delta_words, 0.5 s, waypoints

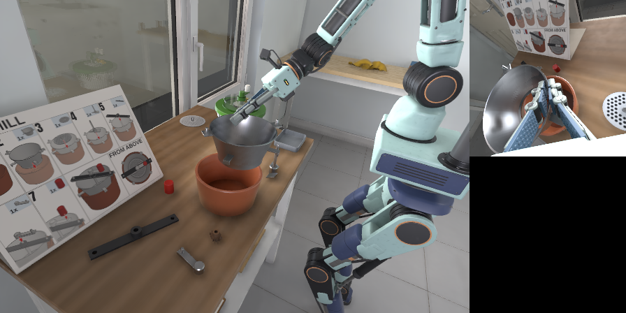R 32 320 685, -72 62 -31, -17 28 95, 5. Base. Camera 547, 4 55 84, 100 -8 0

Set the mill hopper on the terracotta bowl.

R left 26 down 43 away 7 cw 1 close 5 B500500500
